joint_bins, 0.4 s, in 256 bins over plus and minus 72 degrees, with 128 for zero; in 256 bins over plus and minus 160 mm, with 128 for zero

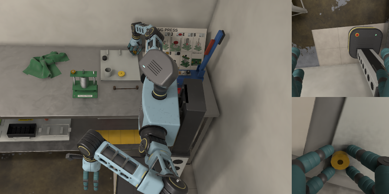R joints 94 97 -141 43 128 -60 -91, 156 -765 25, 0 0 -100, 90 44 0, 17, tips 19 -17 131, 19 17 131, -19 16 130, -19 -16 130. L joints 26 121 3 123 -49 99 -61, 303 340 391, 0 0 -100, -1 -100 0, 112, tips 19 66 131, 19 -66 131, -19 -66 131, -19 66 131. Torso joints 714. Base. Camera 203 808 1450, -7 -63 -78, -99 -1 10

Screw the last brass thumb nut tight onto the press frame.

125 128 130 128 129 129 128 24 128 130 128 128 126 128 128 126 129 128 130 128 128 128 128 128 128 128 128 255 128 128 128 128 128 128 128 128 128 128 128 128 128 128 128 128
